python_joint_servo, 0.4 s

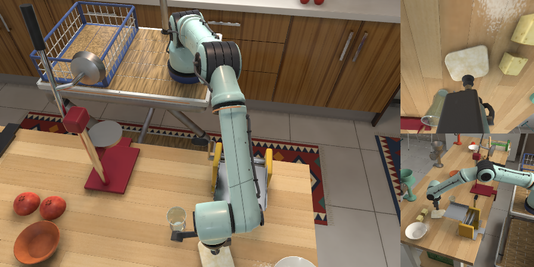R joints 67 66 -6 58 11 56 -97, 460 -759 56, 6 2 -100, 37 -93 0, 40. Camera 470 -1044 880, -11 64 -76, 99 16 -1
arm.servo_j([1.162, 1.147, -0.112, 1.012, 0.198, 0.984, -1.699])
arm.gripper.move(0.040)

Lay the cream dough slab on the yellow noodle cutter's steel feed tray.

arm.servo_j([1.162, 1.204, -0.102, 0.998, 0.195, 0.942, -1.696])
arm.gripper.move(0.000)
